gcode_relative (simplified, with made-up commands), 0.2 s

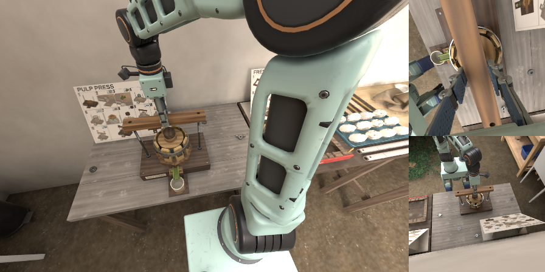R 413 190 289, 2 0 -100, 100 1 2, 40. Base. Camera -5 121 669, 62 -12 -78, -19 -98 0

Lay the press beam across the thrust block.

G91 G1 X-0.4 Y0.1 Z-13.4 A0.0 B0.0 C0.0 S31.3
